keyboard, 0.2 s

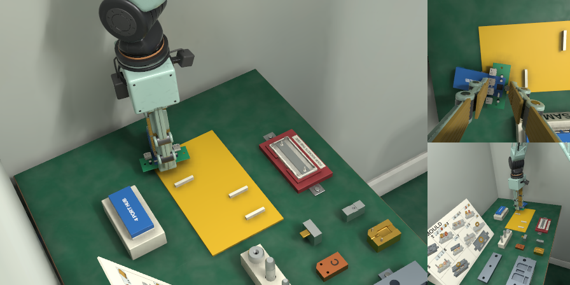R -180 945 868, 0 100 0, 31 0 -95, 43. Camera 996, -6 73 68, 100 8 0

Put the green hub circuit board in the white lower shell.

> d6 r8 s3 x10
